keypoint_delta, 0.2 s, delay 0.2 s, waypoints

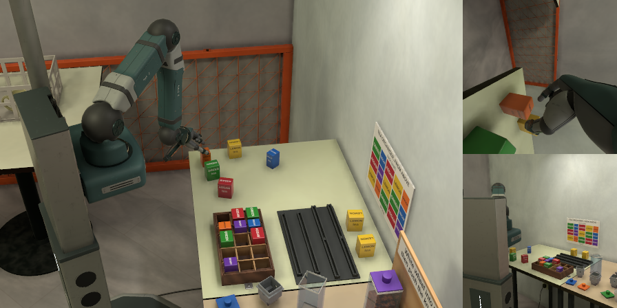R -124 1273 1729, 68 71 17, -24 0 97, 31, tips 15 15 124, 16 79 125, 6 43 74. Base. Camera 1356, -1 60 80, 100 2 0

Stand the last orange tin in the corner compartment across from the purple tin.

R495521496513486510510486509t500500500i500500500m500500500 B500500500
